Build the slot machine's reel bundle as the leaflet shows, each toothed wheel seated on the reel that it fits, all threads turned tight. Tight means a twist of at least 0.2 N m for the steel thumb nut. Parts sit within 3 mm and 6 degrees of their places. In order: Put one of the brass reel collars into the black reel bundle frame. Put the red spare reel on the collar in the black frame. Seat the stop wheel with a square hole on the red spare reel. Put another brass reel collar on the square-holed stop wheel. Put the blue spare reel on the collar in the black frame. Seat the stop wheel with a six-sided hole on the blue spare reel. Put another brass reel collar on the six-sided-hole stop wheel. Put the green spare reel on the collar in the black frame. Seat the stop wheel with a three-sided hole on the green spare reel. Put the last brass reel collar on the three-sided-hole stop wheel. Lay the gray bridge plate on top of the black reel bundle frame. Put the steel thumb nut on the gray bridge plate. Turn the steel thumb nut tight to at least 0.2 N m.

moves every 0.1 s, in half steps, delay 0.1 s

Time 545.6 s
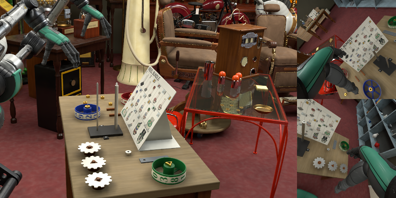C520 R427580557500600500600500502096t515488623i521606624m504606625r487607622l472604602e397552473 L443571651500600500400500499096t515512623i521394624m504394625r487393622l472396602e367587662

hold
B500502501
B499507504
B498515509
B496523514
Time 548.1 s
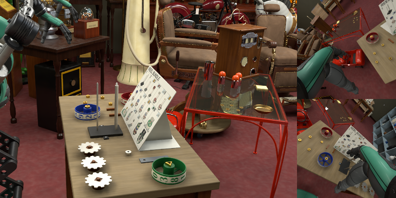C520 R397580650500600500595500530096t515488623i521606624m504606625r487607622l472604602e393552562 L386571745500600500404500471096t515512623i521394624m504394625r487393622l472396602e309587735

hold
hold
hold
hold
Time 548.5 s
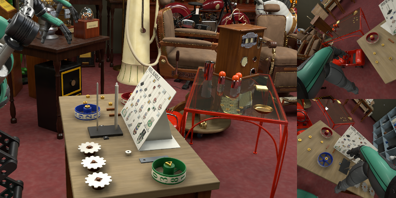C520 R397580651500600500595500530096t515488623i521606624m504606625r487607622l472604602e393552562 L386571746500600500404500471096t515512623i521394624m504394625r487393622l472396602e309587735

hold
hold
hold
Lm500503500
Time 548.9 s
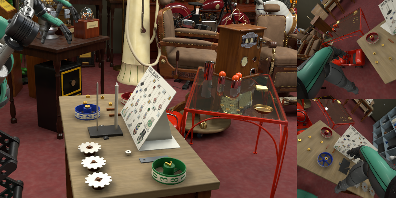C520 R397580651500600500595500530096t515488623i521606624m504606625r487607622l472604602e393552562 L386571746500600500404500471096t515512623i521394624m504394625r487393622l472396602e309587735

Li498500500m500520498r500513502l500503502
Li496500500m500547483r501546492l502524507
Li495500500m502556459r502561468l506556494
Lm502540454r502550450l507561465
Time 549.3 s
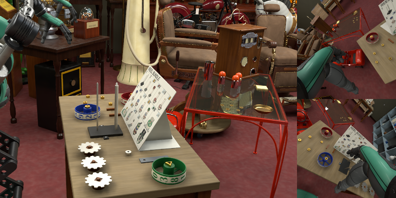C520 R397580651500600500595500530096t515488623i521606624m504606625r487607622l472604602e393552562 L386571745500600500404500471079t515512623i517394624m504441608r488438613l474423609e309587735

Li498500500m502516467r501520456l504539454
Lr501504475l501510464
Lm500500496l500499488
Ll501500497
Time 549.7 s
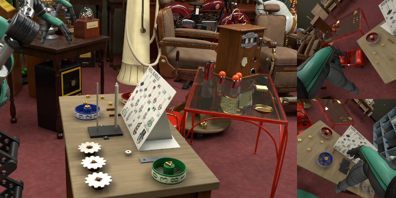C520 R397580651500600500595500530096t515488623i521606624m504606625r487607622l472604602e393552562 L386571746500600500404500471072t515512623i516395624m506457575r490459568l478462562e309587735

Lr500500498l501500498
Ri501500500r500487501l500497502
Ri502500500m501500500r500460494l502476507 Lr500500499
Rm502500500r502439468l506444494 Ll500499499
Ri502500500m502500500r503449451l507439465
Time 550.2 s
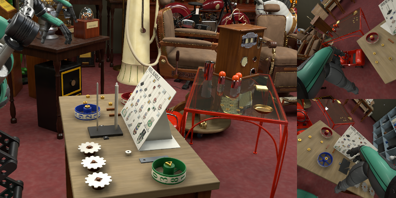C520 R397580651500600500595500530096t515488623i523605624m505606625r487565614l474576609e393552562 L386571746500600500404500471072t515512623i516394624m506456575r490460566l479461560e309587735

Rr502475453l504462454
Rr501495474l501490464
Rl500500488
Rt500501500i500498501m500499500r500500497l501501495 Lt500499500i500501500
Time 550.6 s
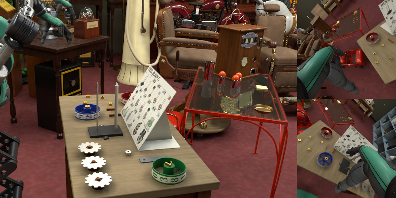C520 R397580651500600500595500530096t515488623i524605624m506606625r490540567l478538562e393552561 L386571746500600500404500471072t515512623i516394624m506456575r490460566l479461560e309587735

R504504488t500503501i500497501 L507508495t500494502i500506502
R510510472t500501500i500499501 L516522491497498499500t500489501i500511501
R520520449502504499500t500501500m500498500 L532546483494494496500t500486500i500515498
R531530427504506500500 L546564475491490495500t500488498i500512496
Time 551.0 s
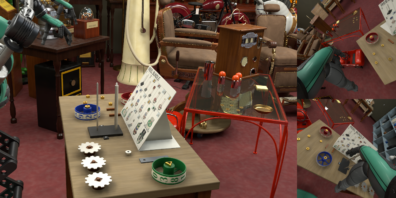C520 R399582646501600500596499530096t515489623i524603625m506605625r490540566l479539560e394554556 L389575744501600498405500469055t515501625i516407625m506456575r490460566l479461560e309589735

R538538412506506500500e518534405 L555580470491490495500t500491493i500510489
R541542404506508500500e512540396 L558586468489490494500t500490487i500511484
R541546404506510500500e507548398 L560588467489488494500t500490485i500509487
R544548405506510500500e501556400 L560588467488488492500t500495491i500503493
